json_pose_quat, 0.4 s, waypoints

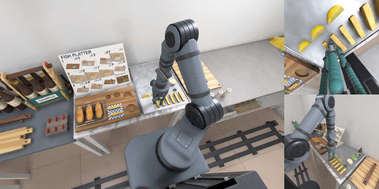R 410 -80 21, 0 0 -100, 1 -100 0, 35. Base. Camera 8 150 802, 53 -15 -84, -27 -96 0
{"arm": {"position": [0.410, -0.080, 0.021], "rotation": [0.001, 1.000, 0.004, -0.001], "gripper": 0.035}, "base": [0.000, 0.000, 0.000]}

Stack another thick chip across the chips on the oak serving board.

{"arm": {"position": [0.410, -0.080, 0.022], "rotation": [0.001, 1.000, 0.004, 0.000], "gripper": 0.021}}
